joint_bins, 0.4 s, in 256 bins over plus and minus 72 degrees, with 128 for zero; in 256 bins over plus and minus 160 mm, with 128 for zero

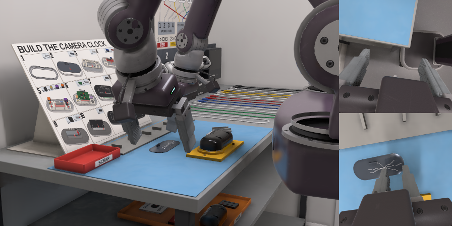R joints 17 25 26 105 10 13 -21, 448 -297 831, 21 -2 -98, -9 -100 0, 26. L joints 0 -8 54 103 46 44 -133, 336 77 900, -5 -50 -87, -99 11 -1, 94. Torso joints 643. Base. Camera 71 734 1089, 35 -92 -20, -93 -35 0

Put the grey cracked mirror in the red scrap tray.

116 136 125 122 118 128 147 73 128 128 128 128 128 128 128 255 128 128 128 128
